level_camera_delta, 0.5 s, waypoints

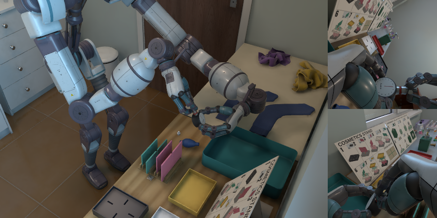R 108 798 946, 56 82 -10, -19 1 -98, 4, tips 18 46 152, 33 67 154, 8 75 154. L 157 858 934, -100 1 7, 7 -27 96, 47, tips 21 -24 153, 28 -94 155, 5 -89 154. Camera 1769, 0 65 76, 100 0 0

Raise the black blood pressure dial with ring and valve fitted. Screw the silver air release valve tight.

R501502500506515500496t506513497i499495498m500495498 L500498501499499500485t502462489i500528493m501510497
